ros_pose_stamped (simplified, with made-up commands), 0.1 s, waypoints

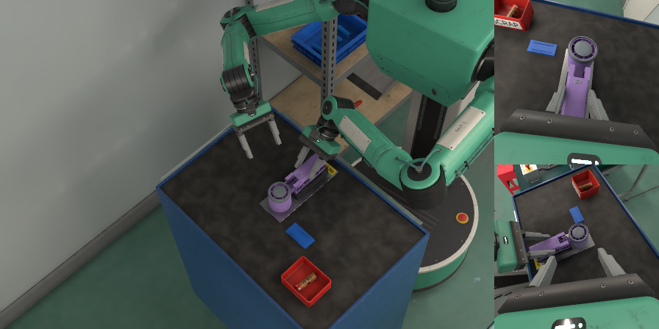R 536 -229 1135, 24 58 -78, 93 -38 0, 80. L 479 -127 1041, 63 -9 -78, -14 -99 0, 43. Camera 1341 544 2788, -37 -39 -84, -63 77 -8
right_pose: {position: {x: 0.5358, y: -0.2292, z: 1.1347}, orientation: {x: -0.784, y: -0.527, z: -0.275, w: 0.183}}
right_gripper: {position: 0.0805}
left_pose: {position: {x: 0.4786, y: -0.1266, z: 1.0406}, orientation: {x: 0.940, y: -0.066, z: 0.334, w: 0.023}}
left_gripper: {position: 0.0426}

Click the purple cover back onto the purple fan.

right_pose: {position: {x: 0.5357, y: -0.2289, z: 1.1338}, orientation: {x: -0.785, y: -0.525, z: -0.275, w: 0.182}}
left_pose: {position: {x: 0.4774, y: -0.1249, z: 1.0326}, orientation: {x: 0.940, y: -0.050, z: 0.332, w: 0.065}}
left_gripper: {position: 0.0330}
